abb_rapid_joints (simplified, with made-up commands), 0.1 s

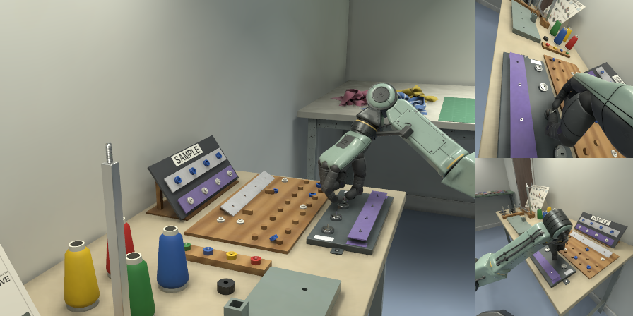R joints 23 16 106 37 -106 -57, 565 -76 830, -1 0 -100, 65 76 0, 5, tips 22 37 129, 24 69 132, 8 53 80, -13 50 71. Torso joints 575. Camera 345 1061 1272, 38 -88 -28, -92 -39 -1
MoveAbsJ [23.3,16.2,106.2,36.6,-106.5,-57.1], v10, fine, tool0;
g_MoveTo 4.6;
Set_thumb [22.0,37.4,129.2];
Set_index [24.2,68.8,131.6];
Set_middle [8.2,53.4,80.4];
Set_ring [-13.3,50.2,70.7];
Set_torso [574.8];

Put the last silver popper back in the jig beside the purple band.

MoveAbsJ [23.3,16.1,105.7,36.5,-106.0,-57.5], v20, fine, tool0;
g_MoveTo 0.0;
Set_thumb [23.0,42.0,127.8];
Set_index [24.9,65.7,129.4];
Set_middle [8.2,53.5,80.4];
Set_ring [-13.3,50.3,70.6];
